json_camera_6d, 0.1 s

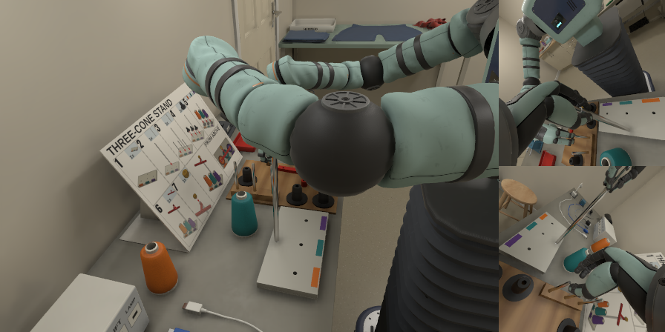R 56 -25 826, 6 83 55, -52 50 -70, 20, tips 12 23 104, 20 55 105, 6 56 105. L 46 -27 624, 6 83 56, -92 26 -29, 4, tips 13 -32 104, 20 -47 105, 4 -49 104. Base. Camera 587, -7 -83 -55
{"right": {"position": [0.056, -0.025, 0.826], "rotation": [0.854, 0.242, -0.461, -0.517, 0.498, -0.696], "gripper": 0.020, "thumb": [0.012, 0.023, 0.104], "index": [0.020, 0.055, 0.105], "middle": [0.006, 0.056, 0.105]}, "left": {"position": [0.046, -0.027, 0.624], "rotation": [0.383, 0.496, -0.780, -0.921, 0.263, -0.285], "gripper": 0.004, "thumb": [0.013, -0.032, 0.104], "index": [0.020, -0.047, 0.105], "middle": [0.004, -0.049, 0.104]}, "base": [0.000, 0.000, 0.000]}

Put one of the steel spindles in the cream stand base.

{"right": {"position": [0.056, -0.025, 0.827], "rotation": [0.854, 0.242, -0.461, -0.517, 0.498, -0.696], "gripper": 0.020, "thumb": [0.012, 0.023, 0.104], "index": [0.020, 0.055, 0.105], "middle": [0.006, 0.056, 0.105]}, "left": {"position": [0.046, -0.028, 0.625], "rotation": [0.485, 0.462, -0.742, -0.872, 0.318, -0.372], "gripper": 0.003, "thumb": [0.013, -0.031, 0.104], "index": [0.020, -0.048, 0.105], "middle": [0.004, -0.050, 0.104]}, "base": [0.000, 0.000, 0.000]}
